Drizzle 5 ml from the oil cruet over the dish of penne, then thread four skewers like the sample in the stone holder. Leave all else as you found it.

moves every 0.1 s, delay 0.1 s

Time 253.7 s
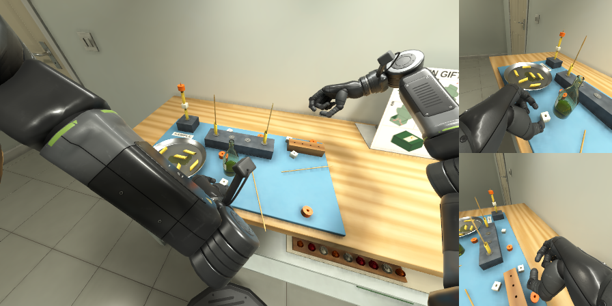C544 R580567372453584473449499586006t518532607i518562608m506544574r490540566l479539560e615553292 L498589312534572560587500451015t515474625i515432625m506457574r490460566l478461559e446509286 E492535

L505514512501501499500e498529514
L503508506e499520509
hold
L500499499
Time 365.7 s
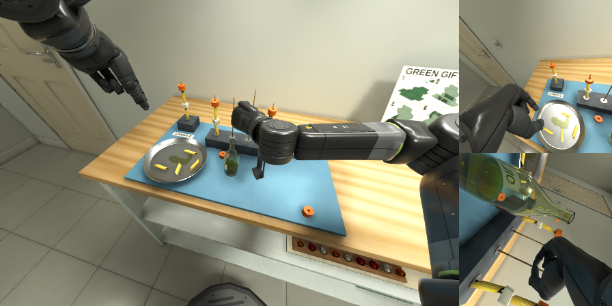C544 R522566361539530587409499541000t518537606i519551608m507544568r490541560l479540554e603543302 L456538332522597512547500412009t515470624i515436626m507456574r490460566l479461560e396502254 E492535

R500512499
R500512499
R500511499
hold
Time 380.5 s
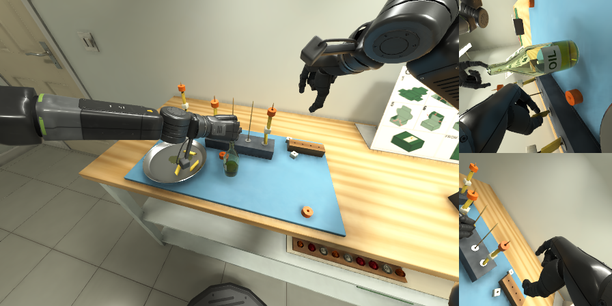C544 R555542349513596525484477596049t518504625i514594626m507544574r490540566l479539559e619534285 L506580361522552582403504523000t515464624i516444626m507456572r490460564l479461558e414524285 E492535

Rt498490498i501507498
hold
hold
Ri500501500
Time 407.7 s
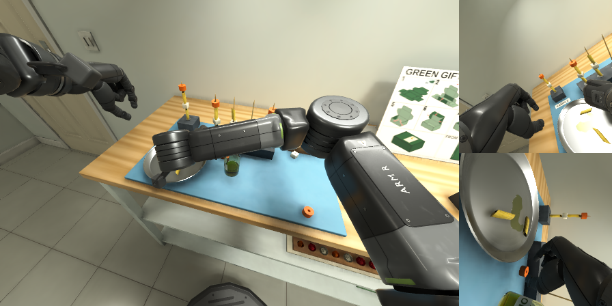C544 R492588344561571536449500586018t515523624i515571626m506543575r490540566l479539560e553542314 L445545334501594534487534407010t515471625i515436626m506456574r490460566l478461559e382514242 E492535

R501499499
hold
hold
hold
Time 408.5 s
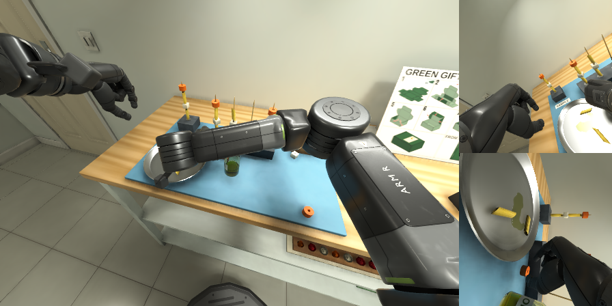C544 R494590345561571536449500586018t515523624i515571626m506543575r490540566l479539560e554542314 L445545334501594534487534407010t515471625i515436626m506456574r490460566l478461559e382514242 E492535

R516514507
R510508503
R503502500
hold
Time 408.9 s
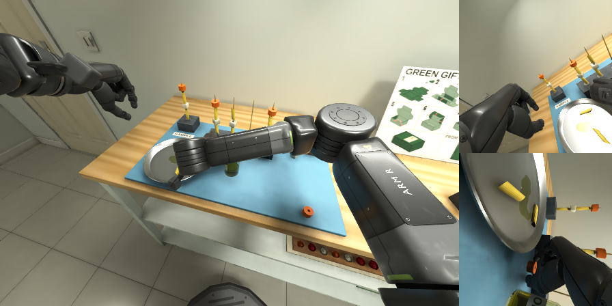C544 R499594347561571536449500586018t515523624i515571626m506543575r490540566l479539560e560546315 L445545334501594534487534407010t515471625i515436626m506456574r490460566l478461559e381514242 E492535

hold
hold
Rt500505500i501493500
hold
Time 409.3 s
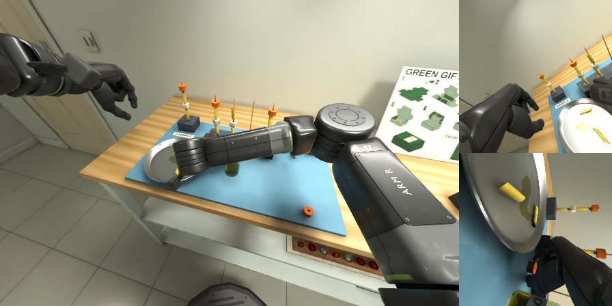C544 R499595347561571536449500586018t515523624i515570626m506543575r490540566l479539560e560546315 L445545334501594534487534407010t515471625i515436626m506456574r490460566l478461559e382514242 E492535

Rt500505500i501493499
Rt500502500i500495499
Rt500504499i500494499m500500499r500500499l500500499
Ri500495499m500500497r500500498l500500498
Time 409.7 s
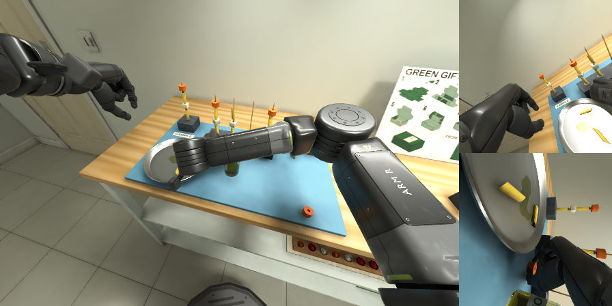C544 R499595347561571536449500586012t515526625i515564626m506543575r490540566l479539559e560546315 L445545334501594534487534407010t515471625i515436626m506456574r490460566l478461559e382514242 E492535

R501496499t500505499r500500497l500500497
R501490499t500504499m500500497e499491499
R501484499
R501481500
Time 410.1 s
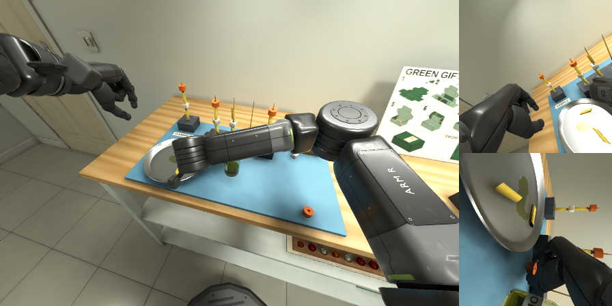C544 R499592347561571536449500586012t515526624i515564626m506543571r490540563l478539557e560544315 L445545334501594534487534407010t515471625i515436626m506456574r490460566l478461559e382514242 E492535

R502485499
R501491500m500500499r500501499l500501499
hold
R501499499
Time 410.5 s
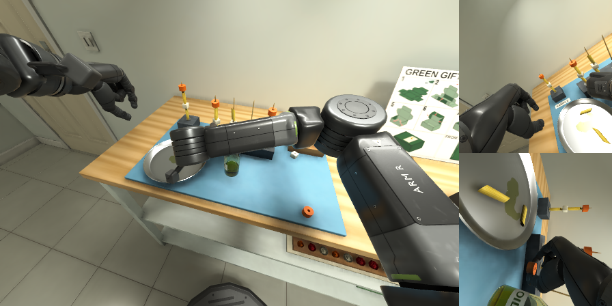C544 R499587347561571536449500586012t515526624i515564626m506543570r490541562l478540556e560541314 L445545334501594534487534407010t515471625i515436626m506456574r490460566l478461559e382514242 E492535

hold
R502497499
R502488502500497500500
R504477504500494500500
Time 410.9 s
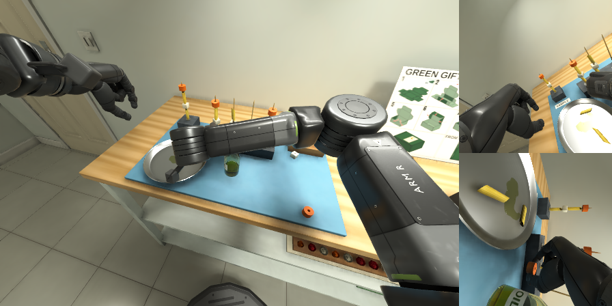C544 R499587347561571536448500586012t515526624i515564626m506543570r490541562l478540556e560541314 L445545334501594534487534407010t515471625i515436626m506456574r490460566l478461559e382514242 E492535

R506465506500491500500
R507456508500488500500
R507451509500486500500e524477492
R508448510500486500500e526476490
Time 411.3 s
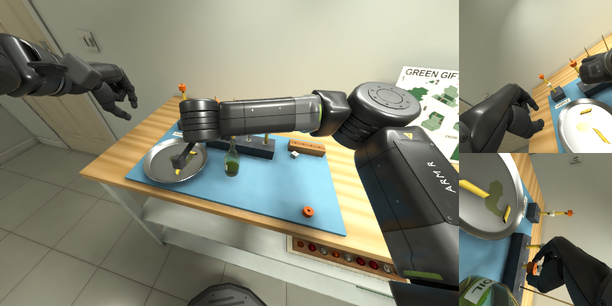C544 R500572351555571545436501577012t515526624i515564626m506543570r490541562l478540556e567535313 L445545334501594534487534407010t515471625i515436626m506456574r490460566l478461559e382514242 E492535

R509448512500486500500e524480490
R510449515500487501500e522483489
R511455517499489500500e517489492
R512459518500490500500e515492493
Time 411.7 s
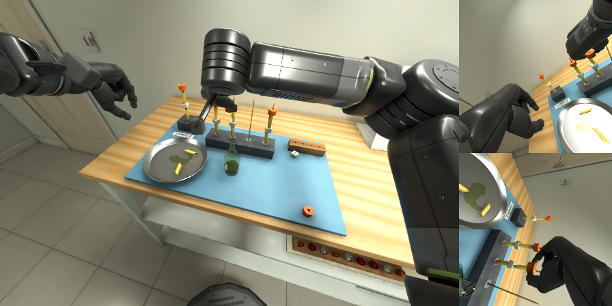C544 R503551357545571554423501563012t515526624i515564626m506543570r490541562l478540556e577526309 L445545334501594534487534407010t515471625i515436626m506456574r490460566l478461559e381514242 E492535

R510478514500493500500e510497496
R507493510500496500500e508501498
R504500505500498500500e505504500
hold
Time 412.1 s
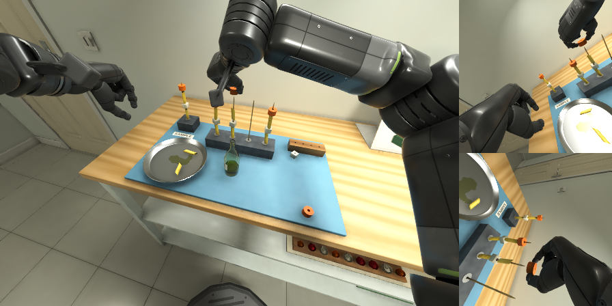C544 R506543363540571557417501556012t515526624i515564626m506543570r490541562l478540556e581524307 L445545334501594534487534407010t515471625i515436626m506456574r490460566l478461559e381514242 E492535

hold
hold
R501503500500500501500
R501507501499500502500
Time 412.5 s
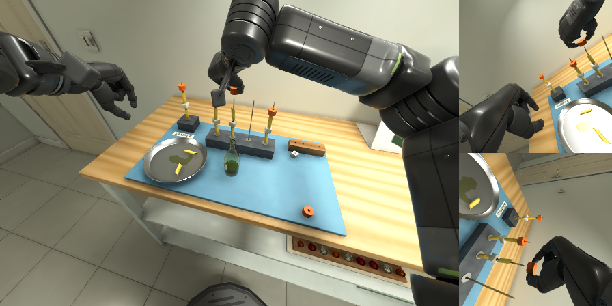C544 R506543363540571558417501556012t515526624i515564626m506543570r490541562l478540556e582524307 L445545333501594534487534407010t515471625i515436626m506456574r490460566l478461559e381514242 E492535

R501509500
R501509499499500500500
R501511499
R501515499
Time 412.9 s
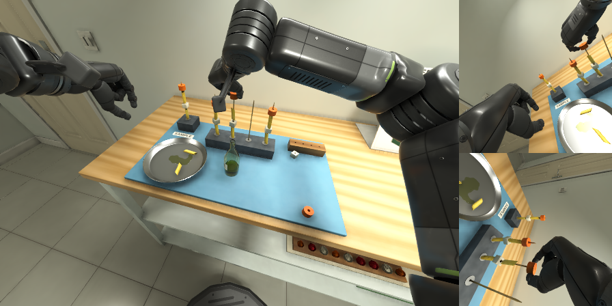C544 R506548363539573557417501556012t515526624i515564626m506543570r490541562l478540556e583526307 L445545333501594534487534407010t515471625i515436626m506456574r490460566l478461559e381514242 E492535

R501517499
R501515499
R501509499
hold
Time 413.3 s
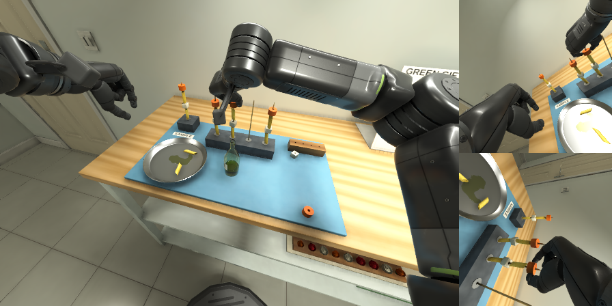C544 R506554363539573557417501556012t515526624i515564626m506543570r490541562l478540556e583530308 L445545333501594534487534407010t515471625i515436626m506456574r490460566l478461559e381514242 E492535

hold
hold
R500498498t500502500i500498500
Rt501500500i500499500 L501499499
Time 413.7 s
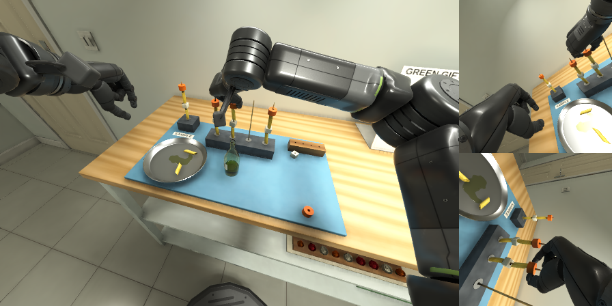C544 R506555363539573557417501556012t515526624i515564626m506543570r490541562l478540556e584530308 L445545333501594534487534407010t515471625i515436626m506456574r490460566l478461559e381514242 E492535

R500497498t500499500i500501500
R500496497t500498500i500502500
R498493495t500498500i500503500
R495491491t500497500i500503500
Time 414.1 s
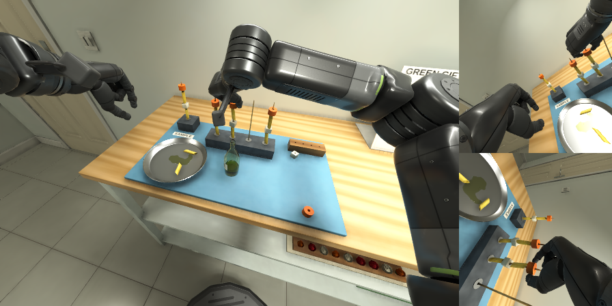C544 R506554362539573557417501556015t515524625i515565626m506543570r490541562l478540556e583530308 L445545333501594534487534407010t515471625i515436626m506456574r490460566l478461559e381514242 E492535

R489488485498499501500i500506500m500500502r500500502l500500501
R483489480495497502500t500499500l500500502e490490500
R477501479490494504500i500503500m500500502r500500502
R475515481486492506500m500500502r500500502
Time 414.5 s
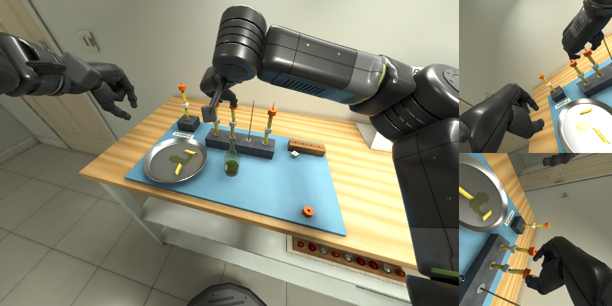C544 R500550356536576554415502553020t515522625i515571626m506543572r490541563l478540557e580527308 L445545334501594534487534407010t515471625i515436626m506456574r490460566l478461559e381514242 E492535

R475524482484491506500m500500502l500500501
R476524483484490506500m500500502
R475523483484490506500r500499501
R475523482484490507500l501499501
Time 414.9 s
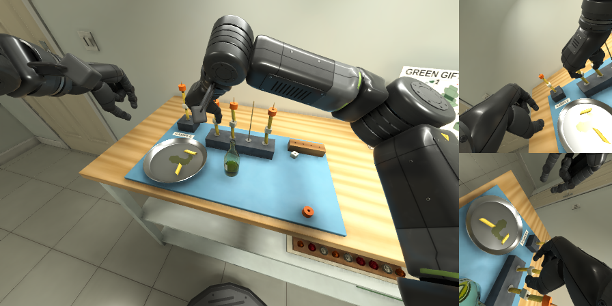C544 R489561348523589539409506540020t515522625i515571626m506543574r490541565l478540558e576532311 L445545334501594534487534407010t515471625i515436626m506456574r490460566l478461559e381514242 E492535

R475523482484490507500
R475524483484490506500
R475524484484491506500e486521505
R475525483485491507500e486522504
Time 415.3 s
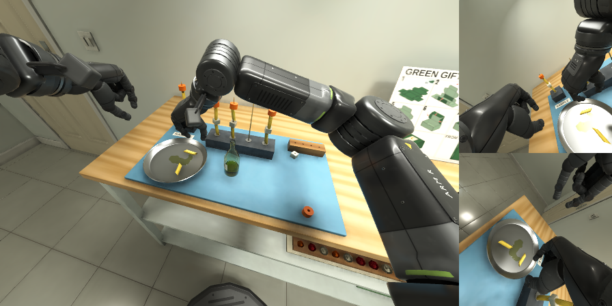C544 R477571340511597519403506526020t515522625i515571626m506543574r490540566l479539559e571541314 L445545334501594534487534407010t515471625i515436626m506456574r490460566l478461559e381514242 E492535

R476524483485491506500
R478522484486491506500
R482518488489493505500
R488512491492496503500
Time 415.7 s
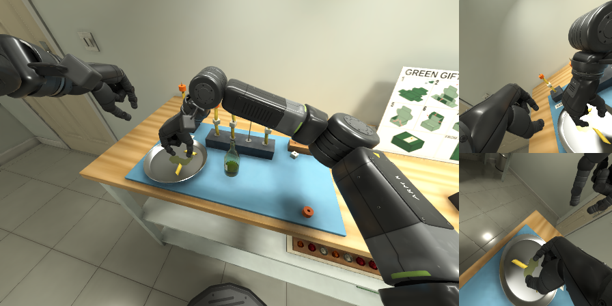C544 R467582333501600499401501512020t515522625i515571626m506543574r490540566l479539559e564551315 L445545334501594534487534407010t515471625i515436626m506456574r490460566l478461559e382514242 E492535

R494506494496498502500
hold
R501499499
R501498500500500500500
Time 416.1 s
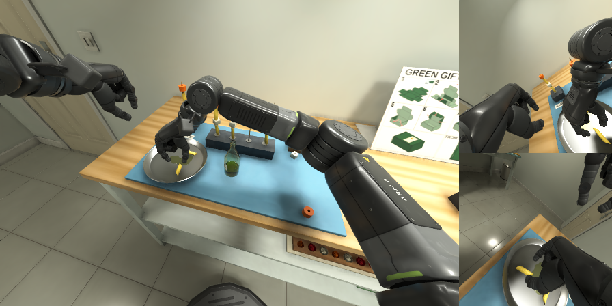C544 R464584331499600494400500509020t515522625i515571626m506543574r490540566l479539559e562555315 L445545334501594534487534407010t515471625i515436626m506456574r490460566l478461559e382514242 E492535

hold
hold
R501499499
R501502499t500506500i500493500
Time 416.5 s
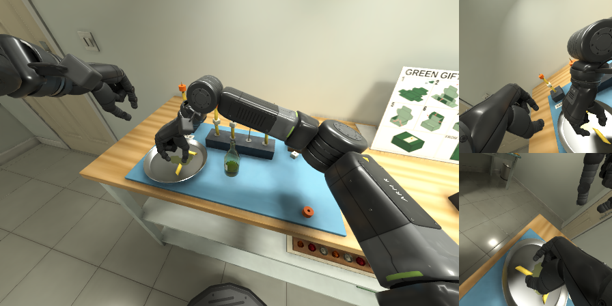C544 R464584331499600494400500509020t515522625i515571626m506543574r490540566l479539559e561555315 L445545334501594534487534407010t515471625i515436626m506456574r490460566l478461559e382514242 E492535

R501506499
R502510498t500506500i500493499
R502513498500499500500t500504499i500494498
R502514498t500510497i501488496m500500498r500501498l500500499
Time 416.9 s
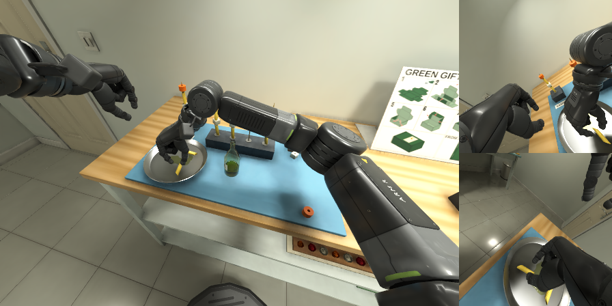C544 R464587331499600494400500509010t515528625i515564626m506543574r490540566l479539559e562556315 L445545334501594534487534407010t515471625i515436626m506456574r490460566l478461559e382514242 E492535

R501513499t500501500i500499500m500501500r500501500l500500501
R501511499t501506499i501495499m500500499r500500499l500500499
R501510499t501512496i502490496m500500497r500500497l500500497
R501506499t499497501i499505501m500500501r500500501l500500501
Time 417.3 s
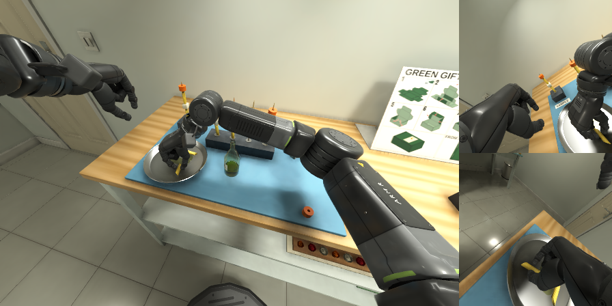C544 R464593331500600494400500508001t516535623i516557624m507543573r490540565l478539559e562560315 L445545334501594534487534407010t515471625i515436626m506456574r490460566l478461559e382514242 E492535

Rr500500502l500500502
Rt499492502i498510503r500500502l500500502
R501501499t499494502r500500501
Rt500494501i499505501l501500500
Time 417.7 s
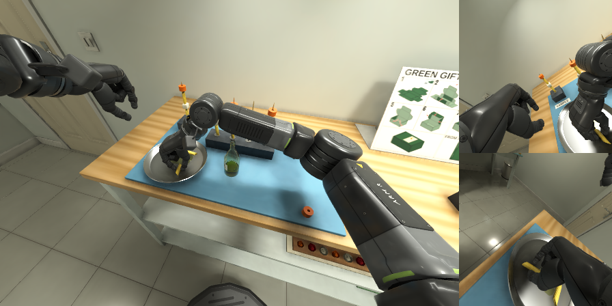C544 R464594331499600494400500508005t515532624i516562625m507544574r490540566l478539560e562561315 L445545334501594534487534407010t515471625i515436626m506456574r490460566l478461559e381514242 E492535

Rt500501501i500500501
Rt500505500i500496500
Ri500495500
Rt500507500i501493500
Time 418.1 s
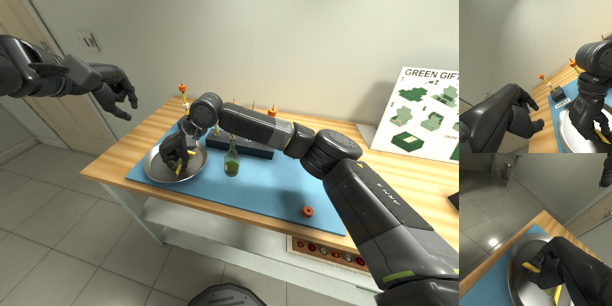C544 R464594331499600494400500508005t515532625i515561626m507544574r490540566l479539560e562561315 L445545334501594534487534407010t515471625i515436626m506456574r490460566l478461559e381514243 E492535

Rt500507499i501494500
Rt500508499i501494500
Rt500505499i501497499
Rm500500499r500500499l500500499
